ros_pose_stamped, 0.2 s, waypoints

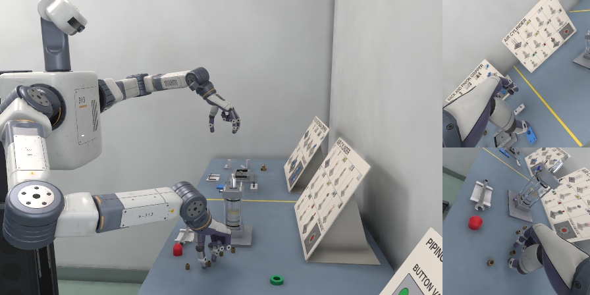R 507 -186 18, 0 0 -100, 47 88 0, 14, tips 15 27 125, 15 68 126, 7 44 74, -10 40 66, -21 40 59. L 500 370 272, 0 0 -100, -98 17 0, 72, tips 15 -4 124, 23 -90 126, 6 -90 125, -10 -40 66, -21 -39 59. Base. Camera 629 -1146 517, -9 98 -20, 100 9 -1
right_pose: {position: {x: 0.5069, y: -0.1865, z: 0.0183}, orientation: {x: 0.241, y: 0.970, z: -0.002, w: 0.000}}
right_gripper: {position: 0.0138}
right_thumb: {thumb_x: 0.0152, thumb_y: 0.0268, thumb_z: 0.1248}
right_index: {index_x: 0.0151, index_y: 0.0676, index_z: 0.1256}
right_middle: {middle_x: 0.0065, middle_y: 0.0435, middle_z: 0.0742}
right_ring: {ring_x: -0.0097, ring_y: 0.0400, ring_z: 0.0660}
right_little: {little_x: -0.0210, little_y: 0.0395, little_z: 0.0594}
left_pose: {position: {x: 0.4997, y: 0.3703, z: 0.2724}, orientation: {x: -0.643, y: 0.766, z: -0.001, w: 0.001}}
left_gripper: {position: 0.0717}
left_thumb: {thumb_x: 0.0149, thumb_y: -0.0035, thumb_z: 0.1244}
left_index: {index_x: 0.0233, index_y: -0.0902, index_z: 0.1256}
left_middle: {middle_x: 0.0058, middle_y: -0.0903, middle_z: 0.1254}
left_ring: {ring_x: -0.0096, ring_y: -0.0397, ring_z: 0.0663}
left_little: {little_x: -0.0210, little_y: -0.0386, little_z: 0.0592}
base: {forward: 0.0000, left: 0.0000, turn_left: 0.000}

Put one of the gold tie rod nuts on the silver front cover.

right_pose: {position: {x: 0.5069, y: -0.1862, z: 0.0161}, orientation: {x: 0.242, y: 0.970, z: -0.002, w: 0.001}}
right_gripper: {position: 0.0140}
right_thumb: {thumb_x: 0.0145, thumb_y: 0.0265, thumb_z: 0.1250}
right_index: {index_x: 0.0149, index_y: 0.0677, index_z: 0.1256}
right_middle: {middle_x: 0.0065, middle_y: 0.0436, middle_z: 0.0743}
right_ring: {ring_x: -0.0097, ring_y: 0.0401, ring_z: 0.0667}
right_little: {little_x: -0.0208, little_y: 0.0396, little_z: 0.0594}
left_pose: {position: {x: 0.4996, y: 0.3703, z: 0.2725}, orientation: {x: -0.643, y: 0.766, z: -0.001, w: 0.001}}
left_gripper: {position: 0.0716}
left_thumb: {thumb_x: 0.0149, thumb_y: -0.0038, thumb_z: 0.1244}
left_index: {index_x: 0.0233, index_y: -0.0902, index_z: 0.1257}
left_middle: {middle_x: 0.0058, middle_y: -0.0910, middle_z: 0.1254}
left_ring: {ring_x: -0.0096, ring_y: -0.0398, ring_z: 0.0665}
left_little: {little_x: -0.0209, little_y: -0.0390, little_z: 0.0584}
base: {forward: 0.0000, left: 0.0001, turn_left: 0.000}
